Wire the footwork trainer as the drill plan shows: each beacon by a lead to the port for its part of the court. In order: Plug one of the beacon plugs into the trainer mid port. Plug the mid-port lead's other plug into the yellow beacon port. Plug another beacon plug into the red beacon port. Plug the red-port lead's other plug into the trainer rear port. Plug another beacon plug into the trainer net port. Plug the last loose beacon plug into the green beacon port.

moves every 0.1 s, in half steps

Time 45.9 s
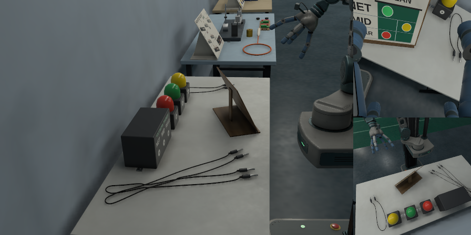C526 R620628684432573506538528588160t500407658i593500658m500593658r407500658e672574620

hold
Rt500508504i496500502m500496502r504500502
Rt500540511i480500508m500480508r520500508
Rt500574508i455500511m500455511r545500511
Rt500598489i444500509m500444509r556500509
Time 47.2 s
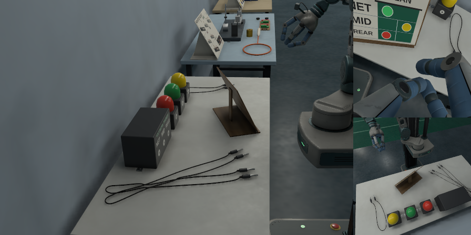C526 R620628684432573506538528588000t500513652i519500650m500528655r481500650e672574620

Ri502500479m500494471r498500479
Rt500494501i502500489m500500487r498500489
Rt500497501i501500495m500501494r499500495
Rt500497501m500499499
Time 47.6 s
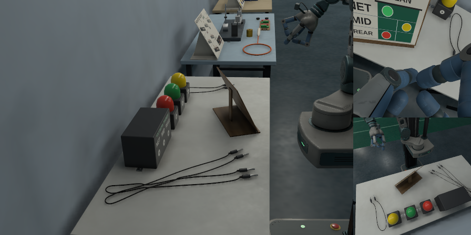C526 R620628684432573506538528588002t500500657i520500626m500521626r480500626e672574620

Rt500491501m500495502
Rm500495502
Rt500491500m500495502
Rt500491500m500495502
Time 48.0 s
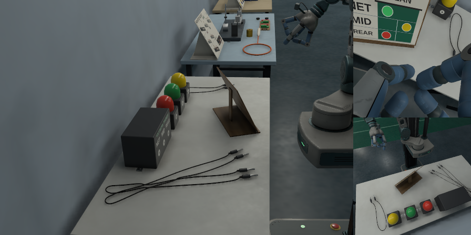C526 R620628684432573506538528588007t500491658i520500625m500517627r480500625e672574620

Rt500491499m500495502
Rt500491499m500495501
Rt500491498m500494501
Rt500490499m500494501
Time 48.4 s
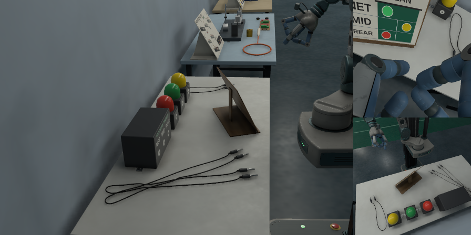C526 R620628684432573506538528588012t500480657i520500625m500511629r480500625e672574620

Rt500488500m500494501
Rt500485501m500494501
Rt500486501m500494501
Rm500496502
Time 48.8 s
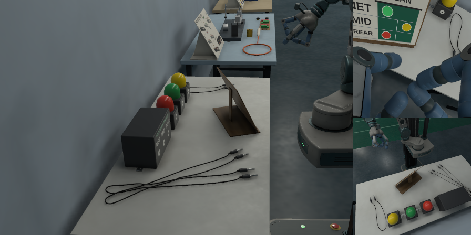C526 R620628684432573506538528588021t500464657i520500625m500504631r480500625e672574620

Rm500499503
R500494500m500501504
R500482500m500502504e500482500
R500468500m500502504e500466500
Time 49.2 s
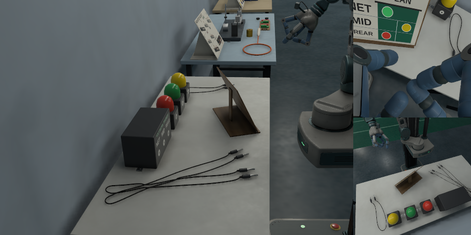C526 R620626684432573506538528588025t500459657i520500625m500503635r480500625e672573620

R500466500m500502504e500460500
R500478500m500502504e500474500
Rm500502504
Rm500502504
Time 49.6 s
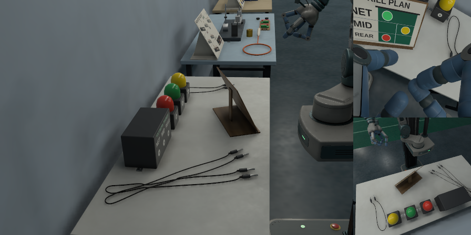C526 R620622684432573506538528588027t500459657i520500625m500506639r480500625e672567620

Rm500502504
Rm500503504
Rm500503504
Rm500503504
Rm500503504
Rm500503504
Rm500503504
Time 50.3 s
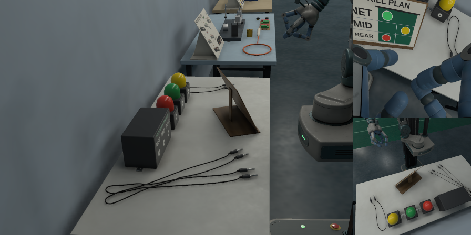C526 R620622684432573506538528588034t500459657i520500625m500512648r480500625e672567620

Rm500503504
Ri495500502m500504504
Rm500504504
Ri495500502m500504504
Ri495500502m500504504
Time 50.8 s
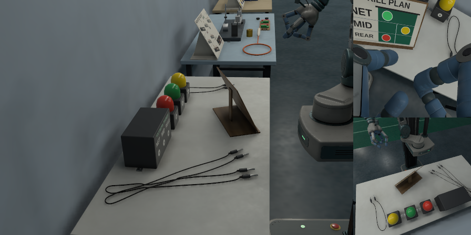C526 R620622684432573506538528588039t500459657i516500627m500517654r480500625e672567620

Ri495500502m500505503
Ri494500501m500504503
Ri494500499
Ri493500498
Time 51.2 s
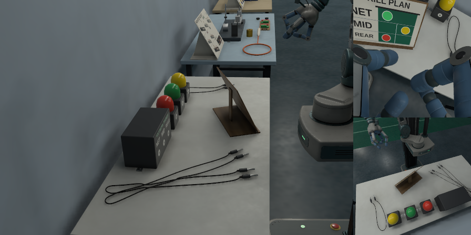C526 R620622684432573506538528588044t500459657i510500628m500522657r480500625e672567620

Ri493500497
Ri493500496
Ri493500495
Ri493500495
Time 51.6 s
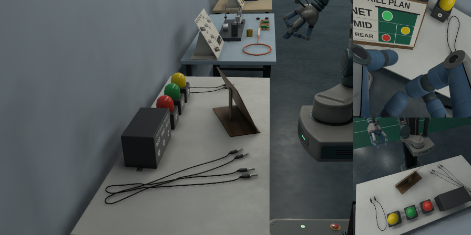C526 R620622684432573506538528588044t500459657i502500624m500522658r480500625e672567620

Ri493500495
Ri493500495
Ri494500495
Ri494500495e487498501
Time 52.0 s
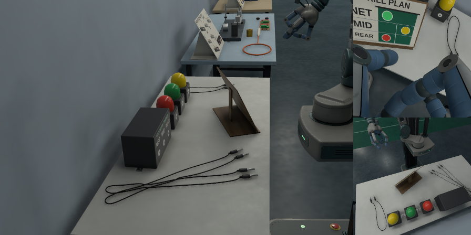C526 R620622684432573506538528588044t500459657i495500619m500522658r479500625e672567620

R499500499i494500494
R488500492509492498500i494500494
R476500479519484494500i494500493r501500499
R459500467529474490500i494500493
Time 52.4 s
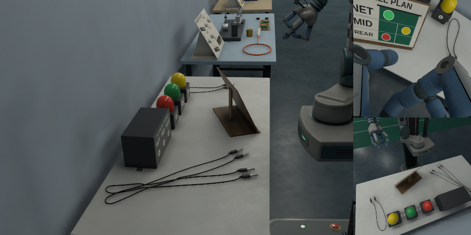C526 R618622682433574507533521592044t500459657i492500618m500522658r477500626e669566617

R446502457537466488500i494500493
R440502451542462487500i494500493e473500428
R439502447543460485500i494500493
R439502447543458483500i495500494
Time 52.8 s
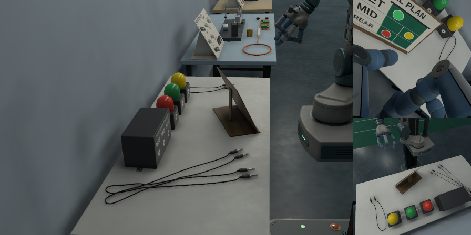C526 R606622672438577512508491599044t500459657i486500610m500522658r477500626e664566603

R439502447542458481500i495500494
R439502444539458481500i495500494
R438504443538458479500i495500494
R439506444538458479500i495500494
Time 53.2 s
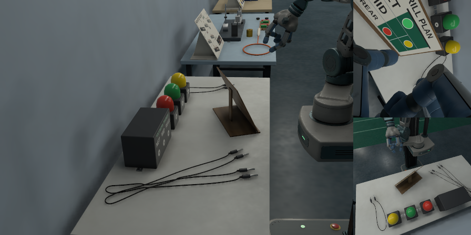C526 R593623661444581517474463589044t500459657i480500603m500522658r479500625e664571591

R438506443538458479500
R438506443537458478500i498500497
R438506443535458476500
R438508443534456475500e459562481
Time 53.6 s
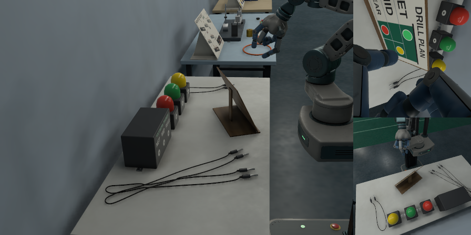C526 R580625649451584523442449564044t500459657i477500599m500522658r479500625e666583589

R438510440533456473500e428556452
R441514437533456473500e411542424
R445516439530456473500e402524402
R451520439528456472500e399508387
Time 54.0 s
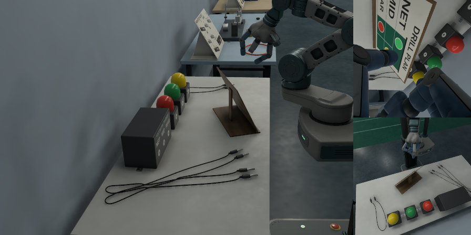C526 R568628637459587529418451529044t500459657i476500599m500522658r479500625e649592575

R452526438528456472500e405492381
R457532437528454472500e420476386
R462536437527454470500e447460411
R471542437526454469500e479450446
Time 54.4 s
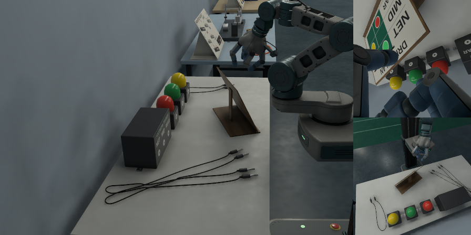C526 R559634624467588534406468491044t500459657i476500599m500522658r479500625e633587553

R477546438524452467500
R481550439524452467500e496446493
R481554439523454466500e482442486
R482556438522454467500e468444485
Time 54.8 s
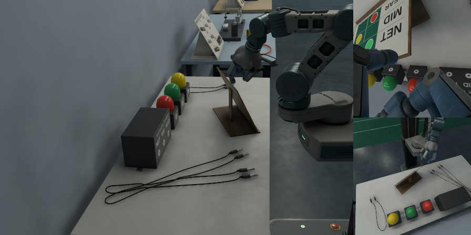C526 R555645611476589539411495455044t500459657i476500599m500522658r479500625e631576549

R484554440520454466500e463454498
R485554441518454466500e456462505
R485556441516452464500e446468500
R488556441516452464500e437474489
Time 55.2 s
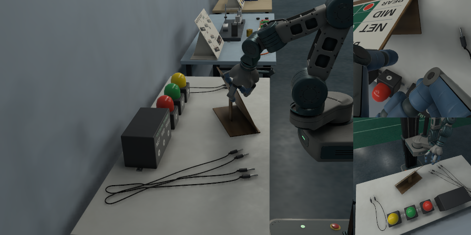C526 R552657599485589544434524429044t500459657i476500599m500522658r479500625e621567549

R489554443513454464500e433484482
R489554443511454464500e432496475
R489554443511454464500e434506471
R490554444509452462500e435514469
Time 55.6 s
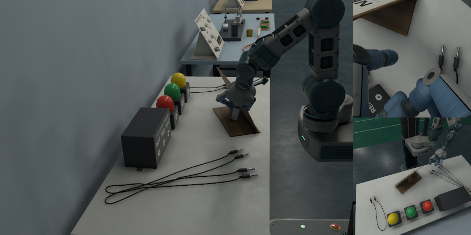C526 R550669587493588548470544415044t500459657i476500599m500522658r479500625e607566544

R490552447509454462500
R490552447506454462500
R490550447504454462500
R492548449504454462500
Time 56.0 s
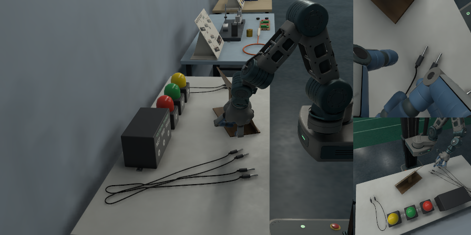C526 R548679575501586551514551415044t500459657i476500599m500522658r479500625e592571538

R491548451504456462500
R491542457502462466500
R495532467500470473500
R497518481499482484500
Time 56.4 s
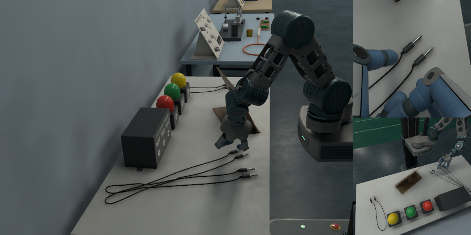C526 R547688566507584554549545425044t500459657i476500599m500522658r479500625e582577532

hold
hold
hold
Rm500494500
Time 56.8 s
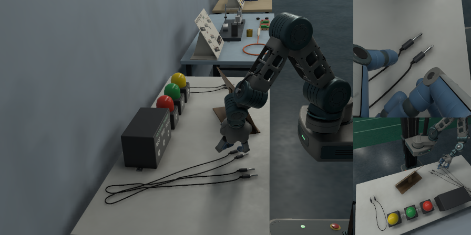C526 R547689566508583555552543427044t500459657i476500599m500522658r479500625e581577531

R500500500m500486493
Rm500486493
Rm500486493
Rm500488493
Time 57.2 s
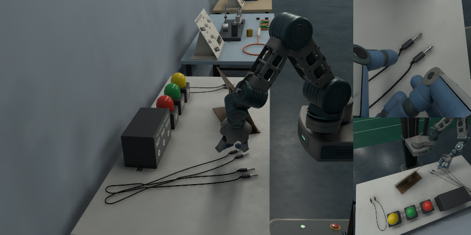C526 R547689566508584554552543426030t500459657i476500599m500509652r479500625e581577531

Rm500489494
Rm500489494
Rm500491495
hold
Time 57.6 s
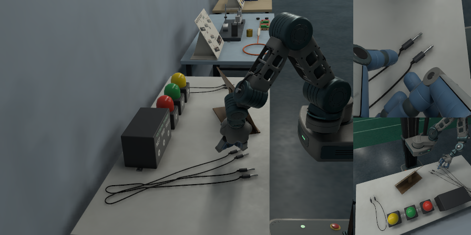C526 R547689566508584554552543426017t500459657i476500599m500496645r479500625e581577531

hold
R505522503499498499500m500499499
R511546509
R512558511
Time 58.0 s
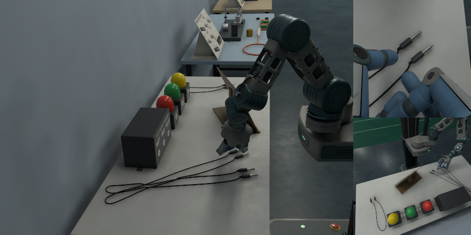C526 R548694566508584554553542427015t500459657i476500599m500493643r479500625e578579531

R512552508
R510532505
hold
hold
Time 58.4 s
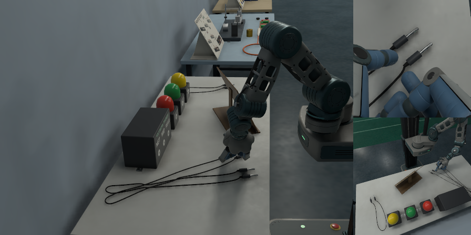C526 R550701568508584554553542427014t500459657i476500599m500493643r479500625e573583530

R500500500
R501504501
R508516509
R517530517
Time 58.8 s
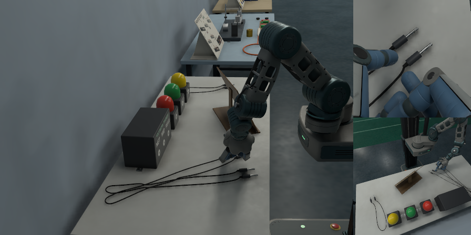C526 R550702568508584554553542427014t500459657i476500599m500493643r479500625e573584531

R517538517
R512540511e482528498
R505532506
R501522501
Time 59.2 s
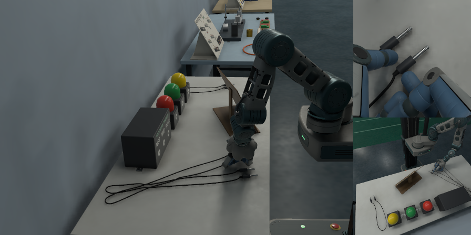C526 R553710571508584554553542427014t500459657i476500599m500493643r479500625e568589530

hold
hold
hold
hold
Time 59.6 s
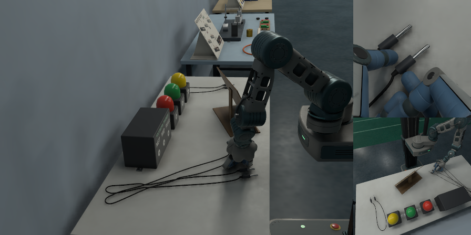C526 R553712571508584554553542427014t500459657i476500599m500493643r479500625e567590530

Rt500511500
Rt500513500
Rt500512500
Rt500511499
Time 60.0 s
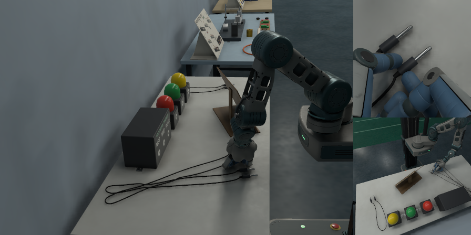C526 R553711571508584554553543427006t500468659i476500599m500493643r479500625e568590530

Rt500515498
Rt500516497
Rt500519495m500497498
Rt500521491m500495497
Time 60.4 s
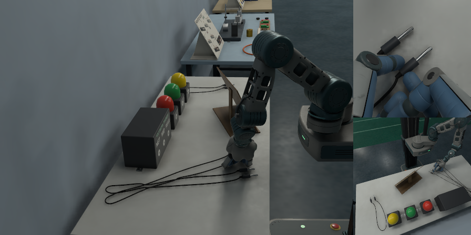C526 R552711571507583555553544427005t500472660i476500599m500496645r479500625e568590530

Rt500520490m500492495
Rt500517491m500490492
Rt500515492m500489491
Rt500514492m500489490
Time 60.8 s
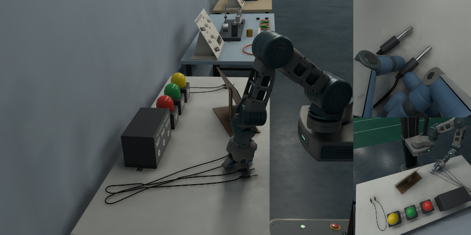C526 R553711571507583555553544427004t500473658i476500599m500496645r479500625e568590530

R501504499t500515492m500489490
R501488499t500516491m500489490
R501468499t500517491
R501456501t500517492
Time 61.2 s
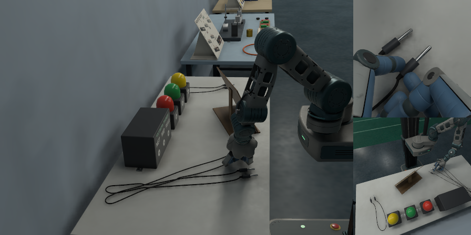C526 R553707571507584554553543427004t500473656i476500599m500497645r479500625e570587531

R501458501
R501474501
hold
R500500500500500500500
hold
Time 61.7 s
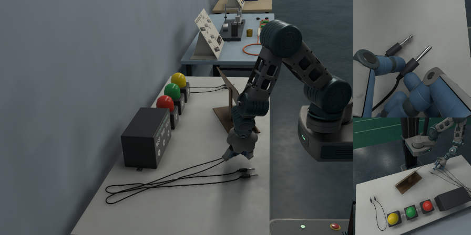C526 R553702571507584554553542427004t500474656i476500599m500497645r479500625e574583532

hold
R499500501501502501500
R490500501500512508500
R483500502498524518500
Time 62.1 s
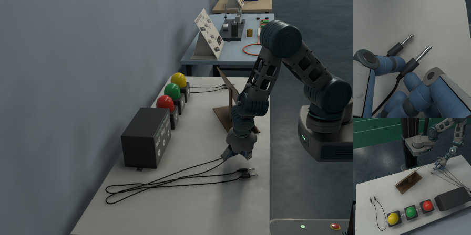C526 R552702571507584553547545424004t500474656i476500599m500497645r479500625e574583532

R476500503497534527500
R471498504497542532500
R467498505497546535500
R466498507497548535500
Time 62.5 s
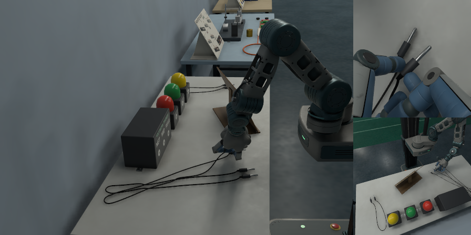C526 R545702572503587550510550414004t500474656i476500599m500497645r479500625e574582535

R464496508495548534500
R466496507492548534500
R465496509492548534500
R465494509492548534500
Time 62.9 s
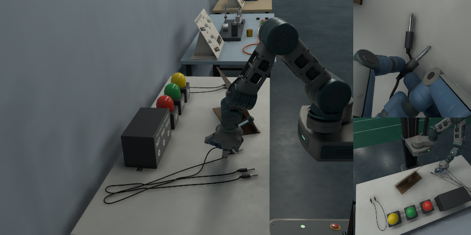C526 R538701573498589546467543416004t500474656i476500599m500497645r479500625e573582538

R465494509491548532500e508500515
R468494512491550532500
R470492511491550532500
R468492512490550531500
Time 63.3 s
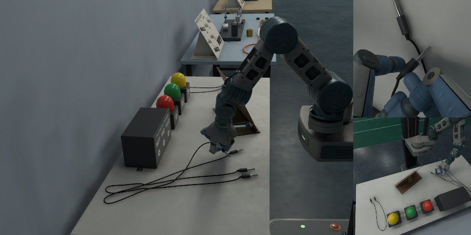C526 R531700575493591541430526433004t500474656i476500599m500497645r479500625e574582541

R469492514488550529500
R471492515488550529500
R471492515487550528500
R472494514487550528500
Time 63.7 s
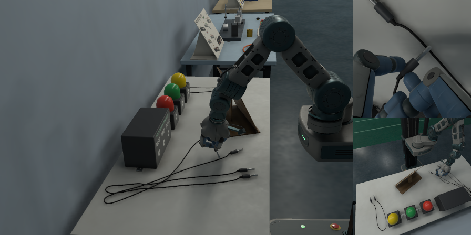C526 R524698578489592537407504463004t500474656i476500599m500497645r479500625e574582545

R474494516487550528500
R474492516486550526500
R475492517484552525500
R475494517484552525500
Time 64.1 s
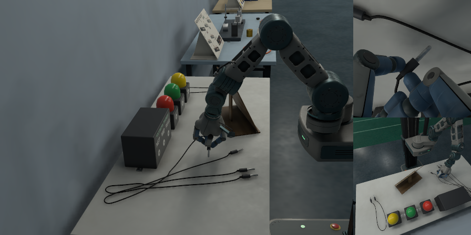C526 R519697582485593532401484501004t500474656i476500599m500497645r479500625e574582548

R476494516484552525500
R479494516483550523500e502504517
R479494516482550522500e506504516
R481496517482552522500
